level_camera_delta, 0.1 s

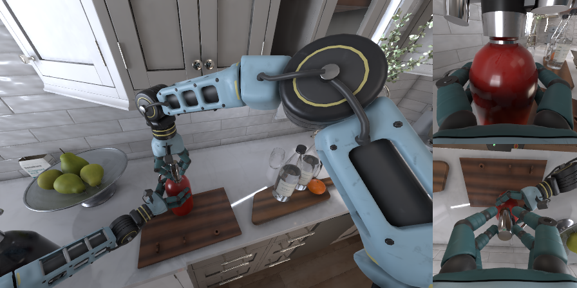R -133 340 324, 1 100 1, -95 1 -31, 22, tips 18 -19 131, 19 19 131, -19 20 131, -19 -20 131. L -157 501 379, 64 0 77, 77 0 -64, 88, tips 19 50 132, 19 -55 131, -19 -58 131, -19 53 132. Base. Camera 664, 0 60 80, 100 0 0

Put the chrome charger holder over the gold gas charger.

R500501500500499500523t500489500i500512500m500491494r500508494 L500500500500500500485t500469499i502546495m502543499r502461497 B500500500
